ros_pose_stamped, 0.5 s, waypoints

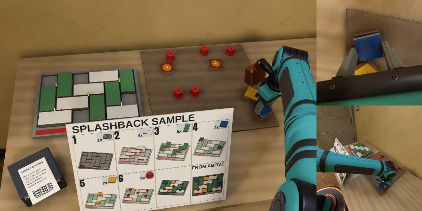R 566 -370 47, 0 0 -100, -25 97 0, 49. Base. Camera 111 231 884, 54 -24 -81, -32 -95 6
pose: {position: {x: 0.5661, y: -0.3703, z: 0.0467}, orientation: {x: 0.124, y: -0.992, z: -0.001, w: 0.001}}
gripper: {position: 0.0491}
base: {forward: 0.0000, left: 0.0000, turn_left: 0.000}

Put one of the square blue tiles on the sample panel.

pose: {position: {x: 0.5664, y: -0.3702, z: 0.0876}, orientation: {x: 0.125, y: -0.992, z: -0.001, w: 0.002}}
gripper: {position: 0.0404}
base: {forward: 0.0000, left: -0.0001, turn_left: 0.000}
